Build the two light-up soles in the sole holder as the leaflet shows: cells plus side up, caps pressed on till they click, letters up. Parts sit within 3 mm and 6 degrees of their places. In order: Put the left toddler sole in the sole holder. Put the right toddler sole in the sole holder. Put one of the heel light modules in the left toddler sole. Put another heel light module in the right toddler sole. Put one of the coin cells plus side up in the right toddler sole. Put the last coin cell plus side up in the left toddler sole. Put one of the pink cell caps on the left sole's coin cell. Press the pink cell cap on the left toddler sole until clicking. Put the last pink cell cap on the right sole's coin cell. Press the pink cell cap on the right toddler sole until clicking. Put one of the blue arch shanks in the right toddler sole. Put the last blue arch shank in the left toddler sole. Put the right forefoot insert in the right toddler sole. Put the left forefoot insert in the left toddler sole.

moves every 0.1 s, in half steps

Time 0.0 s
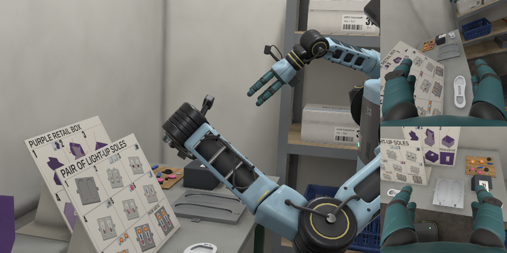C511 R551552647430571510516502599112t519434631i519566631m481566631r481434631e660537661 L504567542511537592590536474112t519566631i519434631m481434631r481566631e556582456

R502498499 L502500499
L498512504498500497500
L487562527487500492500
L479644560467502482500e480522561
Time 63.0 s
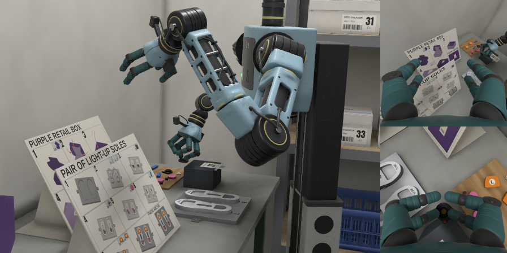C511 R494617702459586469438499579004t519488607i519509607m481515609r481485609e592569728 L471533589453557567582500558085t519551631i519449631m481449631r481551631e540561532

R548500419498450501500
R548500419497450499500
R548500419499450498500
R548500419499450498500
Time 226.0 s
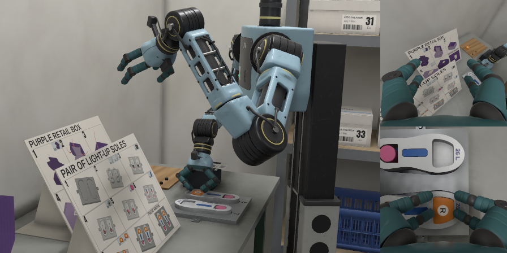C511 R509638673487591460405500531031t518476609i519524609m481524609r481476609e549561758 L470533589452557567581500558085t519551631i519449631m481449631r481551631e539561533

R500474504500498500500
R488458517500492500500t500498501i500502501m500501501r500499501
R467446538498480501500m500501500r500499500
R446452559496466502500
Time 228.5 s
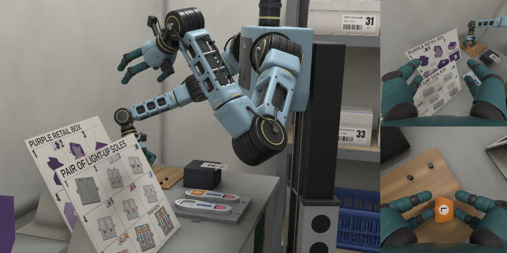C511 R460638725534586461424500435035t518474610i519525610m481525610r481475610e512559745 L470533590452557567581500558085t519551631i519449631m481449631r481551631e539561533

R502502499
R502508499501498502500
R501514497
R501518497
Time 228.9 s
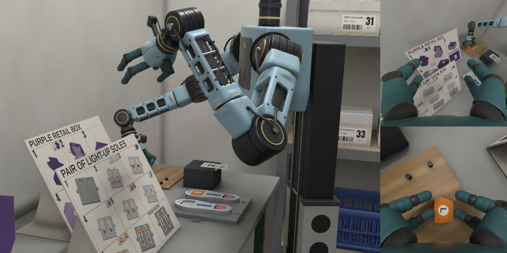C511 R460640725533586461425500434035t518474610i519525610m481525610r481475610e512560745 L470533590452557567581500558085t519551631i519449631m481449631r481551631e539561533

R500518500t500504499i500496499m500496499r500505499
R500514500
Rt500504499i500496499m500495499
Rt500505500i500495500m500495500r500505500
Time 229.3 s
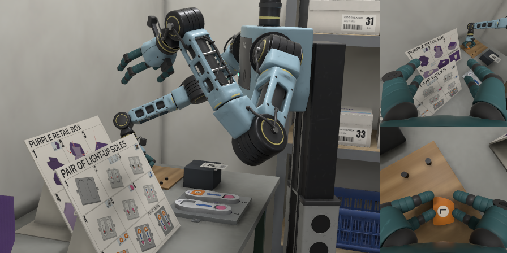C511 R460642725533586461425500434027t518478609i519522609m481522609r481478609e510561743 L470533589452557567581500558085t519551631i519449631m481449631r481551631e539561533

Rt500505500i500495500m500495500
R503502501i500495500m500495500
Rt500500499i500499499m500498499r500502499
Rt500499499i500500499m500497498r500503498
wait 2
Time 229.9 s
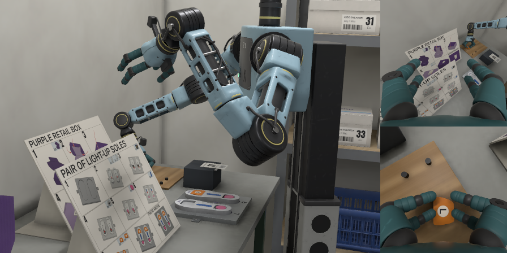C511 R460642725533586462425500434020t518481608i519518608m481521609r481478609e510561743 L470533589452557567581500558085t519551631i519449631m481449631r481551631e539561533

hold
R503496501
R503490501
R503482501
R504476498
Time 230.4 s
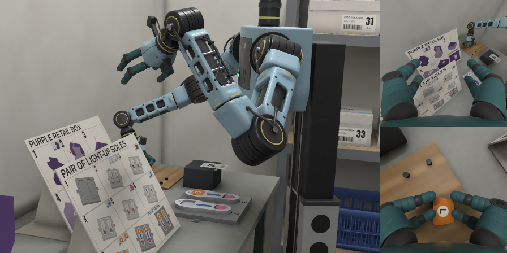C511 R460640725533586462425500434021t518481608i519518608m481521609r481478609e511560744 L470533590452557567581500558085t519551631i519449631m481449631r481551631e539561533

R504480498
hold
hold
hold
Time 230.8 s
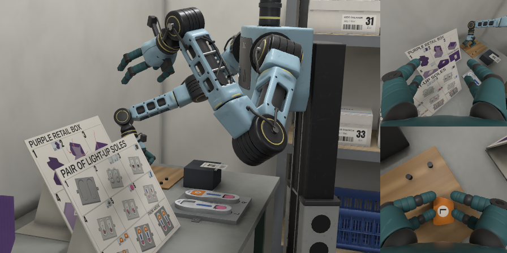C511 R460638725533586461425500434021t518481608i519518608m481521609r481478609e512560745 L470533590452557567581500558085t519551631i519449631m481449631r481551631e539561533

hold
hold
R508488489500504500500
R516478477502508499500t500502499i500498498m500495497r500505497
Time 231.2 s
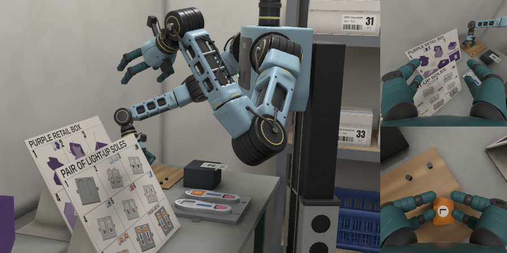C511 R460638724533586461424500435020t518481608i519518608m481521609r481478609e512560745 L470533590452557567581500558085t519551631i519449631m481449631r481551631e539561533

R529472449500518500500i500496498m500494497r500506497
R544476424500528500500t500502499
R557482400498538501500i500498499r500507497e561494544
R564488388497544499500
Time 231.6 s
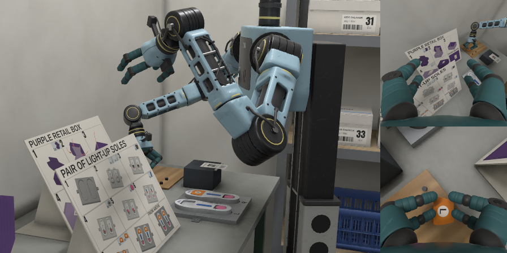C511 R467634712526587458415500448015t518483607i519515606m481521609r481479609e521559752 L470533590452557567581500558085t519551631i519449631m481449631r481551631e539561533

R568492382497546499500
R568492377497546499500
R566492378497546499500
R566492378497548499500
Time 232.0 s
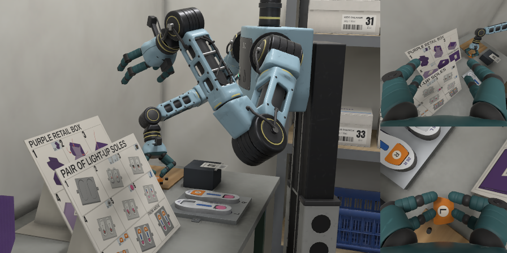C511 R477633692514587452404500472015t518484607i519515606m481521609r481479609e529558757 L470533590452557567581500558085t519551631i519449631m481449631r481551631e539561533

R566494378497548499500
R568494377498546501500
R568494377496546502500
R566492378496546502500
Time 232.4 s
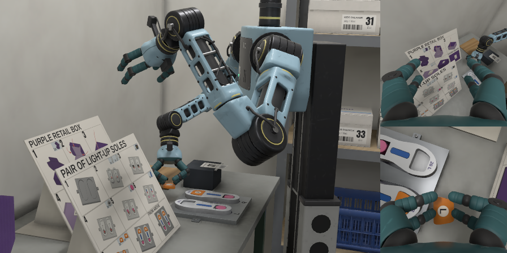C511 R488632671501587450400500499015t518484607i519515606m481521609r481479609e534562756 L470533590452557567581500558085t519551631i519449631m481449631r481551631e539561533

R566494378496546502500
R562496384498544501500
R554500399498538501500
R544508420498532501500
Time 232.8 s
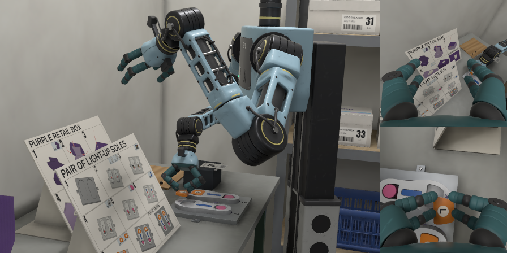C511 R498632653489586450403500522015t518484607i519515606m481521609r481479609e540572747 L470533589452557567581500558085t519551631i519449631m481449631r481551631e539561533

R532518445498522501500
R521524466500514500500
R512520483
hold
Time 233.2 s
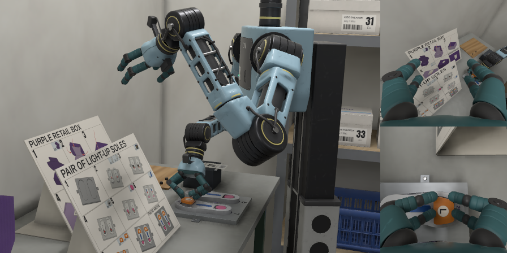C511 R501636647485586451405501530015t518484607i519515606m481521609r481479609e545578740 L470533589452557567581500558085t519551631i519449631m481449631r481551631e539561533

hold
hold
hold
R499500503
R496502506
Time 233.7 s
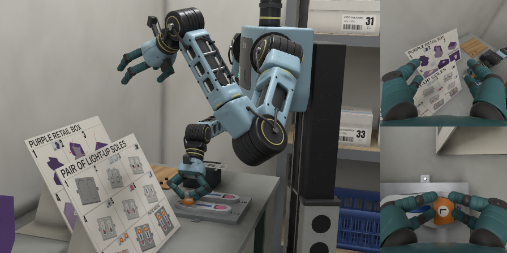C511 R501636647485586451405501530015t518484607i519515606m481521609r481479609e545578740 L470533589452557567581500558085t519551631i519449631m481449631r481551631e539561533

R496504506
R499506503
R501508502
R503508501
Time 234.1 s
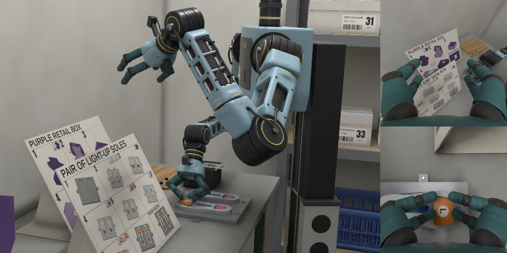C511 R500637647485586451405501530015t518484607i519515606m481521609r481479609e545578740 L470533589452557567581500558085t519551631i519449631m481449631r481551631e539561533

hold
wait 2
R501502502i500501500m500494497r500505497
Rt500497501i500504501m500497498r500502498
Rt500494502i500507503m500501500r500499500
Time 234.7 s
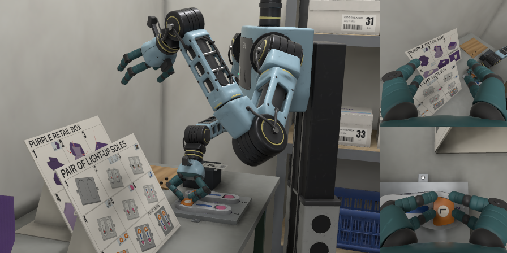C511 R500637647485586451405501530016t518483607i519516606m481521609r481479609e545578740 L470533589452557567581500558085t519551631i519449631m481449631r481551631e539561533

Rt500493502i500508503m500502500r500498500
Rr500497501
Rm500503500
Rr500497501
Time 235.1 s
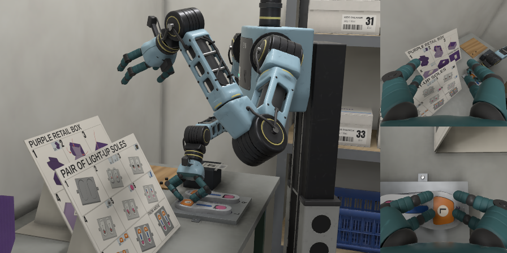C511 R500638647485586452405501530030t518477609i519523609m481523609r481477609e545578740 L470533589452557567581500558085t519551631i519449631m481449631r481551631e539561533

R503500501m500501500r500499500
hold
hold
R503484501
R503466501t500496503i500504503m500504504r500497503
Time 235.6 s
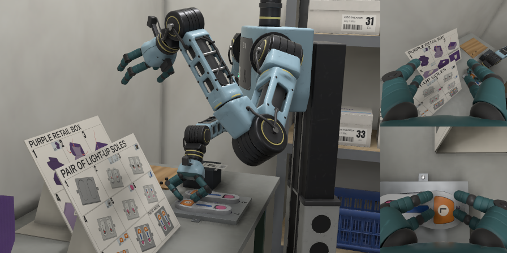C511 R500636647485586451405501530031t518476609i519523609m481524609r481476609e545578740 L470533589452557567581500558085t519551631i519449631m481449631r481551631e539561533

R501440502t500485513i500517516m500517516r500483516
R501422502t500484519i500516519m500515519r500485519
R501404502r500488515
R503390501i500508508m500508508r500492508e478490510
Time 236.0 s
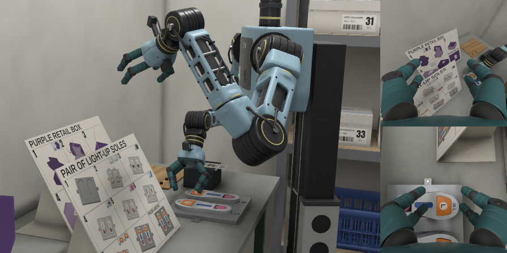C511 R500623647485586451405500530063t519460627i519539627m481539627r481461627e544577742 L470533589452557567581500558085t519551631i519449631m481449631r481551631e539561533

R503384501t500497503e474492506
R503390501500502500500m500503502e470496501
R503410501t500498501
R503434501
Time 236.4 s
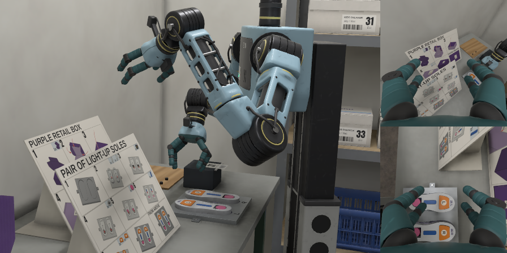C511 R501606647484586451405500531069t519457629i519543629m481543629r481457629e540576742 L470533589452557567581500558085t519551631i519449631m481449631r481551631e539561533

R503462501
hold
hold
hold
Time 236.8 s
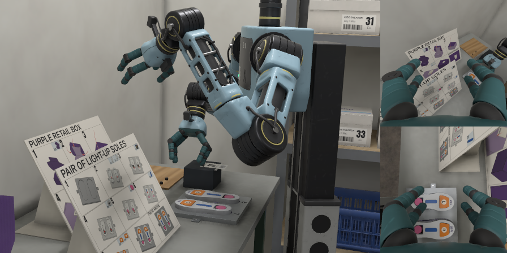C511 R501603647484586451405500531070t519457629i519543629m481543629r481457629e538576742 L470533589452557567581500558085t519551631i519449631m481449631r481551631e539561533

hold
hold
hold
hold
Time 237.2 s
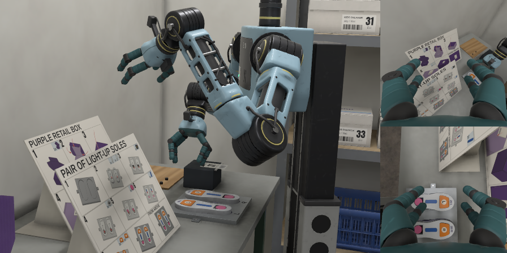C511 R501603647484586451405500531070t519457629i519543629m481543629r481457629e538576742 L470533589452557567581500558085t519551631i519449631m481449631r481551631e539561533

hold
hold
hold
hold
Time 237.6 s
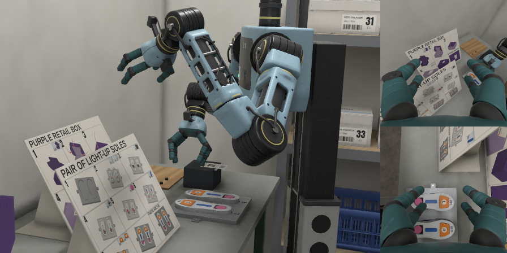C511 R501603647484586451405500531070t519457629i519543629m481543629r481457629e538576742 L470533589452557567581500558085t519551631i519449631m481449631r481551631e539561533

done
